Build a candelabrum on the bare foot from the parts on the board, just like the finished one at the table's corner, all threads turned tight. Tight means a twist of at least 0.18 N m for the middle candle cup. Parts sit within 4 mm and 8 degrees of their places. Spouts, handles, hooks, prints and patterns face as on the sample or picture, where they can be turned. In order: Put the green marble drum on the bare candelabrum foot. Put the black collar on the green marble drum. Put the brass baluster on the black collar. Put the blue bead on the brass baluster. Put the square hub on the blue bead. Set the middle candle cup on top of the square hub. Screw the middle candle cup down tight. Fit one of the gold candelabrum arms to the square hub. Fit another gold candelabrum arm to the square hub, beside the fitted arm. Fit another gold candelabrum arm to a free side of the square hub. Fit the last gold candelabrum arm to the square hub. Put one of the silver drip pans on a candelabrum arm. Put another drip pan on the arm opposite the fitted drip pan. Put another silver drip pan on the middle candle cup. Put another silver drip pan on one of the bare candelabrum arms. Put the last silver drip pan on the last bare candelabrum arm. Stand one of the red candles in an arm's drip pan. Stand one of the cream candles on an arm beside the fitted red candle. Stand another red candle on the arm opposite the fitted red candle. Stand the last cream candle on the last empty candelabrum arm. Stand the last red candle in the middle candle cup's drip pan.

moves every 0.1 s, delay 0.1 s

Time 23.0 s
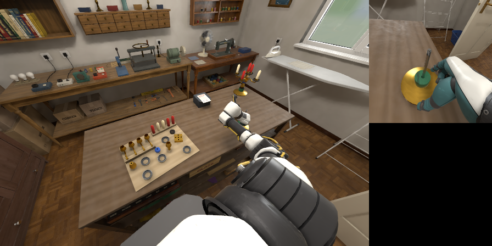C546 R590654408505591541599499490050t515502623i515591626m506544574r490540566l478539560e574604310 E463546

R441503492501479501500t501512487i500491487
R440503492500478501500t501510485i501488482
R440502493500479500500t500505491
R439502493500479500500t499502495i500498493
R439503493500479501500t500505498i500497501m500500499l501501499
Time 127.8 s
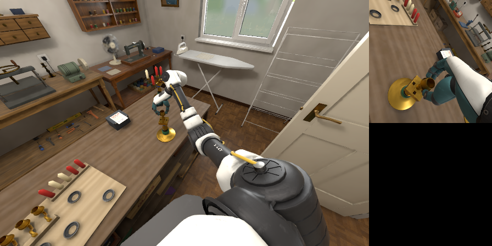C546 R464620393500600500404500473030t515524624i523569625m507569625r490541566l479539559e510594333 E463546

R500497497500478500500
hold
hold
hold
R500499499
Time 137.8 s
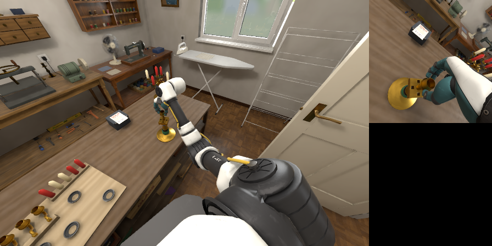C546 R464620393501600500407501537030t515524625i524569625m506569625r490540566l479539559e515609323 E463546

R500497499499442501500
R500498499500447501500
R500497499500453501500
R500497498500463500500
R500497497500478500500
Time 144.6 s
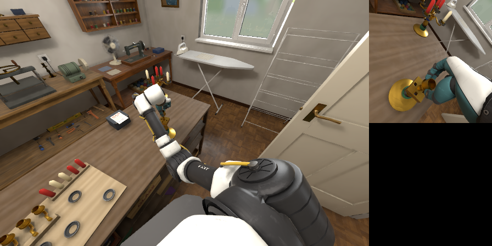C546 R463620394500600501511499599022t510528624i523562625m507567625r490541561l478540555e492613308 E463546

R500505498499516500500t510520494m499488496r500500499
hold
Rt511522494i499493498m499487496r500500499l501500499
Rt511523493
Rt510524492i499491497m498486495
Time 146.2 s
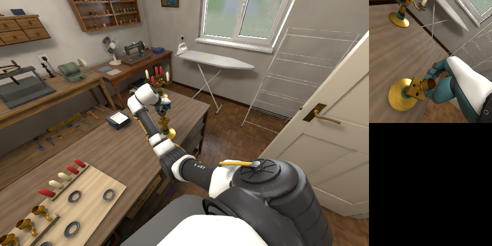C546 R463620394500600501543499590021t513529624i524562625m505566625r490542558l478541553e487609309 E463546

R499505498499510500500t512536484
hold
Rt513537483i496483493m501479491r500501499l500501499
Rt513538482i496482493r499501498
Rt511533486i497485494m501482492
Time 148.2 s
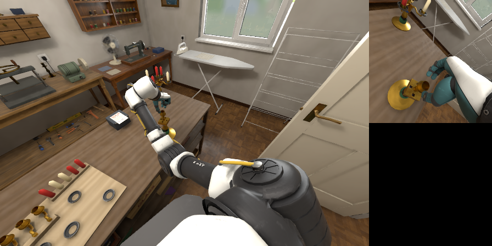C546 R464611393500600500535500594039t515520624i524573625m506573625r490541565l479538559e486606310 E463546

R500483498
Rr500499501
hold
hold
B500501502
B500504508
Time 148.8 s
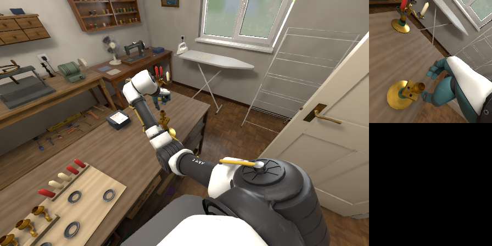C546 R464607393500600500535500594039t515520624i524573625m506574625r490540566l479539560e485604312 E463546

R499498498 B499509518
R498498497500500500500 B498515529
R497497497 B497520540
B496525550
B495529559
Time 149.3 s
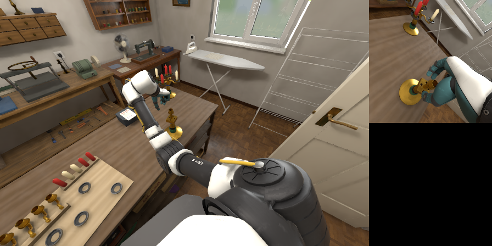C546 R463607393500600500535500594039t515520624i524573625m506574625r490540566l479539560e481604309 E463546

B495533566
B494536574
B493538579
B492540582
B493542584
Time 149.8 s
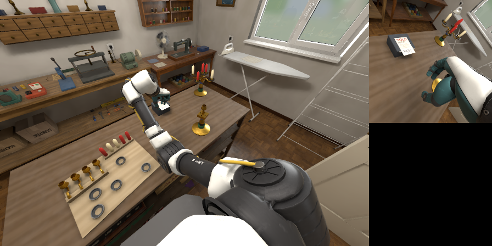C546 R463607393500600500535500594039t515520624i524573625m506574625r490540566l479539560e481604309 E463546

B493542584
B493541583
B492539580
B493537576
B494534569
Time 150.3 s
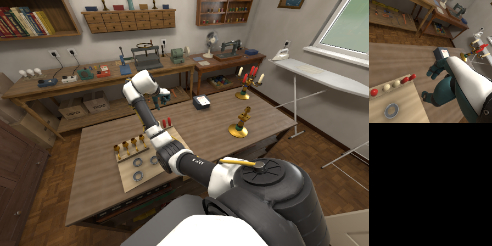C546 R464607393500600500535500594039t515520624i524573625m506574625r490540566l479539560e483604310 E463546

B495531563
R500499499 B495527555
B496522546
B498517535
B499512524
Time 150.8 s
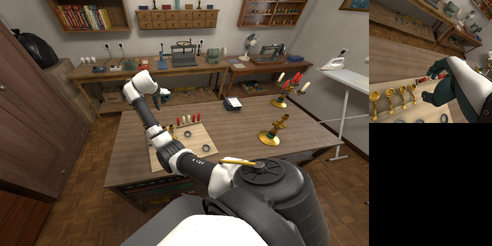C546 R464607393500600500535500593039t515520624i524573625m506574625r490540566l479539560e485604312 E463546

B499507513
hold
hold
hold
hold
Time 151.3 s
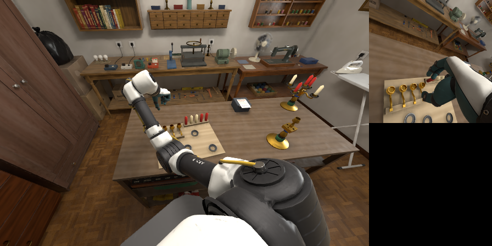C546 R464607393500600500535500594039t515520624i524573625m506574625r490540566l479539560e485604312 E463546

hold
hold
R495511499500496500500
R491525501499492500500
R486540501498488500500
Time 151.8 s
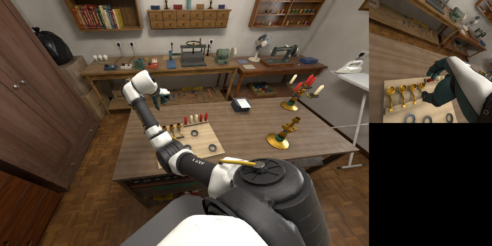C546 R462610394500600500532500595039t515520624i524573625m506574625r490540566l479539560e486606311 E463546

R483545502498485501500
R481550502498484501500
R481550502498484501500
R482549502498485500500
R483544502498486500500
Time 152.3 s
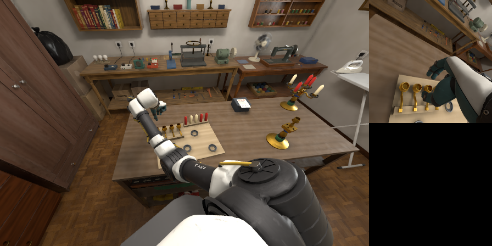C546 R454634395500600495507505600039t515520624i524573625m506574625r490540566l479539560e489611306 E463546

R486535501499488500500
R490525500499491500500
R495513500
hold
hold
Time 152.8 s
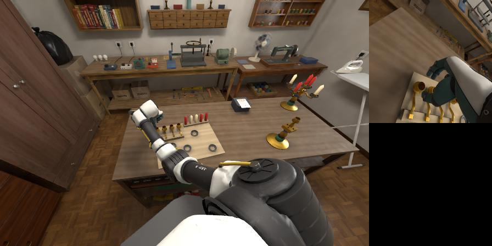C546 R449648396501600493492507599039t515520624i524573625m506574625r490540566l479539560e490611306 E463546

hold
hold
R500511497
R501523496501500501500
R501529495
R501521497
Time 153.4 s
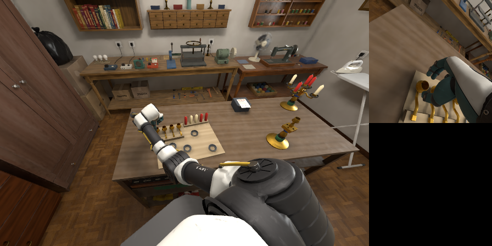C546 R449656395500600494492506599039t515520624i524573625m506574625r490540566l479539560e491614305 E463546

R500511498
hold
hold
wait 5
Rt502514500i498492501m498490501
Rt502515500
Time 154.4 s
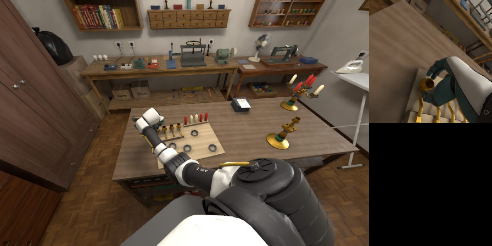C546 R449659395500600494492506599038t515520624i524573625m506573625r490540566l479539560e491614304 E463546

Rt501513500i498492500m498490500
Rt501513499i499490499m499492499
Rt502519497i499491500m500489498
Rt502525495m501487497
Rt503530491i499490499m501487496
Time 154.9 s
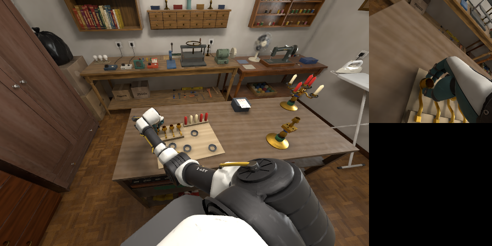C546 R449659395500600494492506599020t516529626i522565627m503562627r490540566l479539560e491614305 E463546

Rt502530490i499487497
Rt501527491
Rt500525492
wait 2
R500493500
R500486500
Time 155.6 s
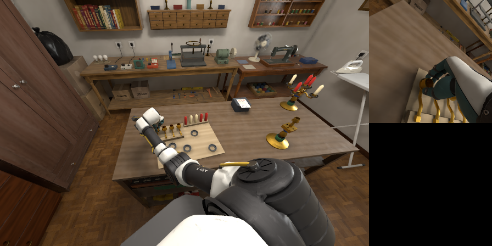C546 R449658395500600494492506599019t515529627i522565628m503561628r490540566l479539560e491614305 E463546

R499480501
R499478500
R500483500
R500492499
hold
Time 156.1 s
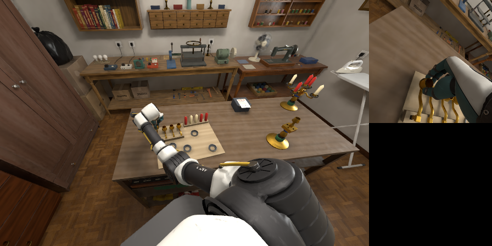C546 R449652396500600494492506599019t515530627i522565628m503561628r490540566l479539560e491613305 E463546

hold
R511484502500498500500
R523471506501496500500
R538462512502494500500
R547463515501493501500
R555467518501493501500
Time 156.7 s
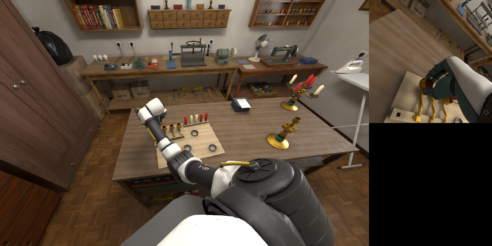C546 R459641399501600495486505599019t515530627i522565628m503561628r490540566l479539560e500615310 E463546

R559473519502492501500
R559480519502492501500
R556483518502492501500
R546484514501493501500
R533486510501495501500
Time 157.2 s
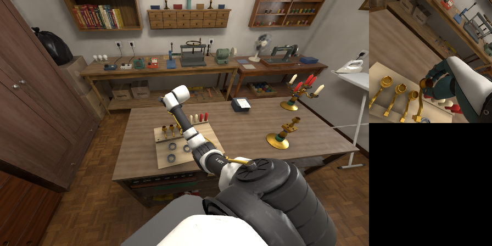C546 R487631409499600498473501596019t515530627i522565628m503561628r490540566l479539560e526614320 E463546

R518490505
hold
hold
hold
B499498498
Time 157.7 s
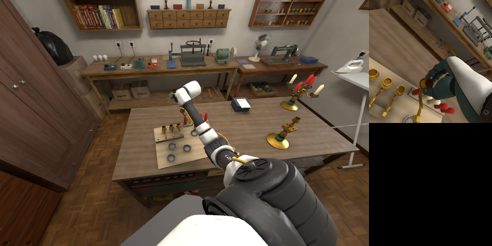C546 R494628411498600499470501595019t515530627i522565628m503561628r490540566l479539560e531612321 E463546

B497493491
B494486482
B491478473
B488471465
B486466458
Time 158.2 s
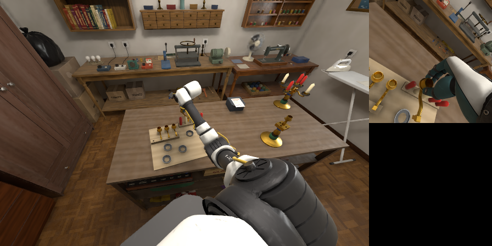C546 R495628411499600499470501595019t515530627i522565628m503561628r490540566l479539560e537612322 E463546

B484463453
B483461450
B483461450
B483463451
B484465455
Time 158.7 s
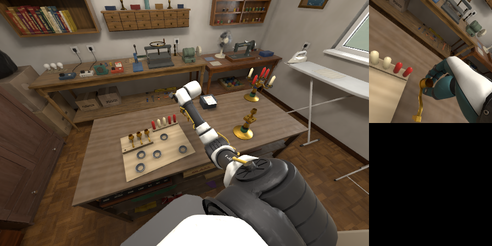C546 R494628411498600499470501595019t515530627i522565628m503561628r490540566l479539560e535612321 E463546

B486469461
B489475468
B493482476
B496489486
hold
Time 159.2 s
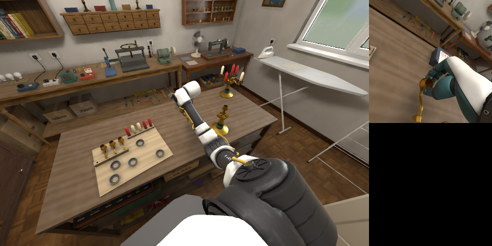C546 R493628411498600499470500595019t515530627i522565628m503561628r490540566l479539560e530612321 E463546

hold
hold
hold
hold
hold
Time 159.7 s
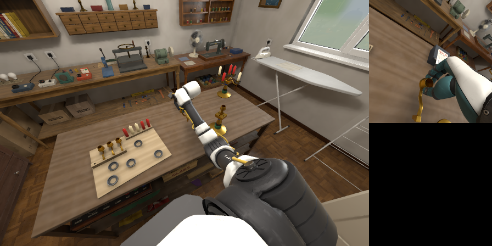C546 R494628411498600499470501595019t515530627i522565628m503561628r490540566l479539560e532612322 E463546

hold
hold
hold
hold
R514495503501498500500
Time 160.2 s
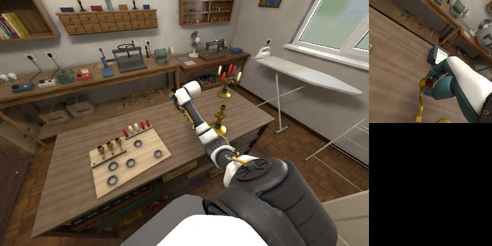C546 R494628411498600499470501595019t515530627i522565628m503561628r490540566l479539560e531612321 E463546

R529492509501496501500
R545490514501494501500
R552489516501493501500
R555488517502492502500
R555486518502492502500
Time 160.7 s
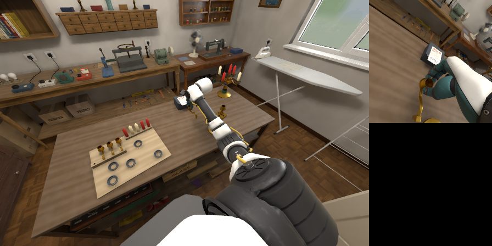C546 R511625417497600500462499592019t515530627i522565628m503561628r490540566l479539560e553603325 E463546

R554487517502492502500
R550488516502493501500
R541490513502494501500
R531491510501496501500
R516494504501498501500
